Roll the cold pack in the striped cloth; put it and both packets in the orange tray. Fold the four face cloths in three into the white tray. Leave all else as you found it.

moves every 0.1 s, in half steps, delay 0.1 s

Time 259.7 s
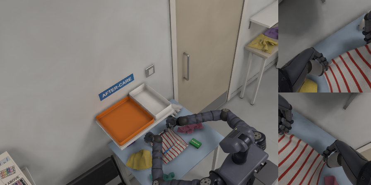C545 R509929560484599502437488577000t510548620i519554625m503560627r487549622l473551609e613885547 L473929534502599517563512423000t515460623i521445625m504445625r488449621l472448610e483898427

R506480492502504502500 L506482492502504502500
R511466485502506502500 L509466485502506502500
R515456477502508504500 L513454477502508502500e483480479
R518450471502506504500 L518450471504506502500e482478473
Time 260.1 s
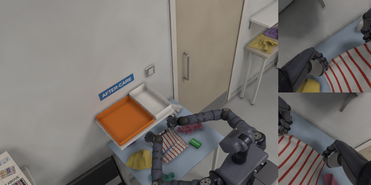C545 R511924557483598504440486579000t510548620i519554625m503559627r487549622l473551609e614884548 L475924532501598518560514421000t515460623i521445625m504445625r488449621l472448610e482897425

R520450469502506502500 L520450469504504500500
R522452465 L522452467502504500500
R524456463502500502500 L524456463t501497500i500502500
R527460460e513478509 L527458460502500502500
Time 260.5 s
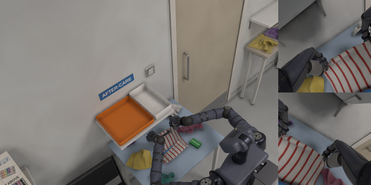C545 R515913550481598506443484581000t510548620i519554625m503559627r487549622l473551609e616881549 L479913525501598520557516419000t515459623i521444625m504445625r488449621l472448610e479893419

R529464458 L529462458t501497499i500503499
R531472454 L531472454i500503499m500501500r500501500
R531482452 L531482452t500496499i500504499m500502500
R533488452 L533490450
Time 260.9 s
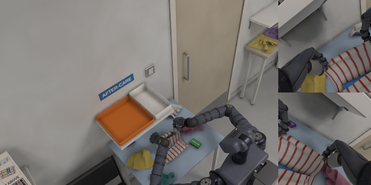C545 R522907541480598507443483580000t510548620i519554625m503559627r487549622l473551609e619878551 L486906515500598521557518420000t515459623i521445625m504445625r488450621l472448610e477892413

R533492448 L533492448t501494498m500501499
R533496448 L535496448t501493497i500506498m500502499l500501500
R533502448e500500500 L535502450t501492497r500501500
R533512450 L533512450
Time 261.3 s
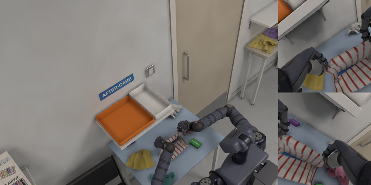C545 R529905530480598507443483580000t510548620i519554625m503559627r487549622l473551609e620878551 L494905504500598521557518420000t515458623i521445625m504447625r488450621l472448610e476891406

R533522450 L533522450i499506498
R531528452 L531530454t501495499i499504499m500501500e501502458
R529532456 L529532458t500498500i499503499m501500500
R527540460 L526538462
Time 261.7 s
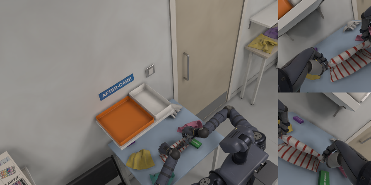C545 R537910519480598507443483580000t510548620i519554625m503559627r487549622l473551609e620881550 L501910494500598521557518420000t515458624i521445626m504447625r488451621l472449610e476892397

R522546465 L524546463t501497499i500504499m500501500l501501500
R520550471e499528490 L520550469
R518552473e501526492 L516552475
R513550481e504526492 L513550481
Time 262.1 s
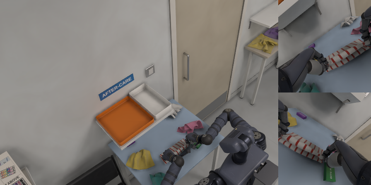C545 R542920512480598507443483580000t510548620i519554625m503559627r487549622l473551609e619887549 L506920487500598521557518420000t515459624i521445626m504447625r488451621l473449610e478895389

R509546487e504524492 L509546487
R504534492 L506532492
R502520496 L502522496
R502508498
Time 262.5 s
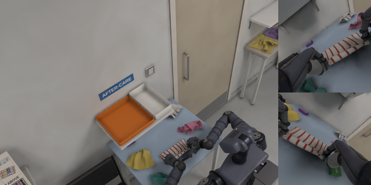C545 R543929510480598507443483580000t510548620i519554625m503559627r487549622l473551609e620892547 L507929484500598521557517420000t515459624i521445626m504447625r488451621l473450610e480898385

L500502500
hold
hold
R500506500502500500500 L500506500
R498512500 L500512500502500500500
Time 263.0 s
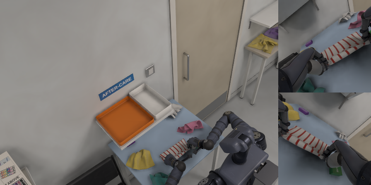C545 R543930509480598507443483580000t510548620i519554625m503559627r487549622l473551609e620893547 L507930484500598521557517420000t515459624i521445626m504447625r488451621l473450610e481898384

R498516498502500502500 L502514500504500502500
R498516498504500502500 L502516500
R498514498504500502500 L502516500502500502500
R500512500502500502500 L500514500502500502500
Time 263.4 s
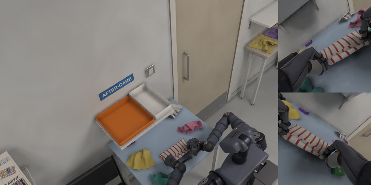C545 R543933509479597509443480580000t510548620i519554625m503559627r487549622l473551609e620895546 L507933484499597523557519420000t515459624i521445626m504447625r488451621l473450610e482900383

R500508500
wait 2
R500500498 L500500500
R500502498t508516493i501486494m501488495r500503500l500502500 L500502500t500498499i500502499m500499499r500498500l499498500
R502504498t506499500i501497498m501495497r500508500l500506500 L502504498500500498500t500503500i500498499m500496500r500493500l499492500
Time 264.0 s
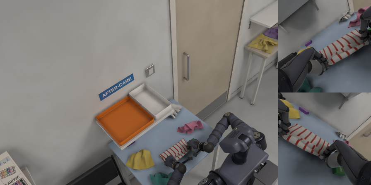C545 R543934509478597509443480580000t510548620i519554625m503559627r487549622l473551609e621896546 L507934484498597523557520420000t515459624i521445626m504447625r488451621l473450610e482900383

R502504498498500498500t505488504i501504500m501499498r500510500l500510500 L504504498498500498500t500505500i500497499m500495500r500492500l500494500
R502502496496500498500t504483504i500509500m501503498r500508500l500507500 L502502496496500498500t500509501i500493500m500493501r500492500l500492500
R502502496494500498500t504485503i500507500m501503499r500505500l500506500 L502502496494500498500t500506500i500495500m500496500r500494500l500494500
R502504496494500496500t501490501i500507500m500506500r500506500l500507500 L502502496494500496500t500506500i500494500m500494500r500492500l500491500
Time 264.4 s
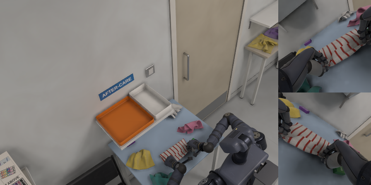C545 R543935509479597508443481580006t514538624i521558625m504559625r487558621l473560609e621896546 L508935484499598522557519420007t515464624i521442625m504441625r488443621l472442609e482900383

R504504494494500496500t500496500r500505500 L504504496494500496500m500497500r500495500l500494500
R507504490492500496500t500497500i500504500m500505500r500506500l500506500 L504504492492500496500t500505500i500495500m500495500r500494500l500494500
R509504489490500493500t500497500i500504500m500504500r500505500l500505500e498496500 L509504489490500493500t500504500m500496500r500496500l500496500
R509502487487500491500t500497500 L511504485487500491500t500504500i500496500m500496500r500496500l500496500
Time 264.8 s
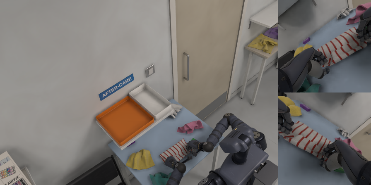C545 R544936507482598503443487581021t515529624i521565625m504565625r487565621l473567609e621897545 L509936482503598517557513419019t515470624i521436625m504436625r488435621l472433610e482900383

R511502483485500489500t500497500i500503500m500503500r500503500l500503500 L513504481485500489500t500504500i500497500m500496500r500496500l500496500
R515502479485500489500 L513502479485500489500
R515500477485500489500t500497500i500502500m500502500r500502500l500502500 L515498477485500491500t501503500i500498500m500498500r500498500l500498500
R515498479485500489500 L515496477485500491500
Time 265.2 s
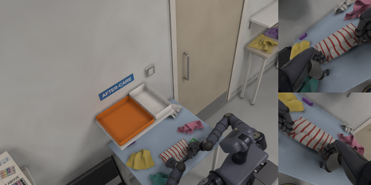C545 R547937503490599493442500582029t515525624i521569625m504569625r487569621l473571609e621897545 L512937478510599507558500418029t514475624i521431625m504431625r488430621l472428610e481899384

R513494481487500491500t500498500i500502500m500502500r500502500l500502500 L515494479487500489500t500502500i500498500m500498500r500498500l500498500
R509490489489500491500 L509490487489500491500
R502486496490500493500t500498500i500502500m500502500r500502500l500502500 L502484496490500493500t500502500i500498500m500498500l500498500
R500476504494500496500m500501500 L500476500492502496500
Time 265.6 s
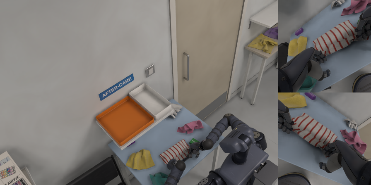C545 R550935499497598483443512581034t515523624i521571625m504572625r487572622l473573609e621898545 L515935474517598497558488419033t515477624i521429625m504429625r488428621l472426610e480898385

R500470506496500496500 L500470500494502498500r500499500e489482515
R500470504496500498500t500499500 L500470500
R498476504 L500476500
hold
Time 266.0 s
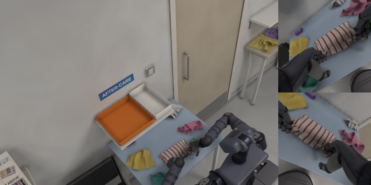C545 R550930499500598479443517581036t515521624i521572625m504573625r487573622l473575609e620895546 L515930473519598493557483419036t515479624i521428625m504428625r488427621l472425610e478895388

R500496502 L500496500
hold
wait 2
Rt500499500i500502500m500501500r500501500l500502500 Lt500501500i500499500m500499500r500499500l500499500
R500498502 L500498504
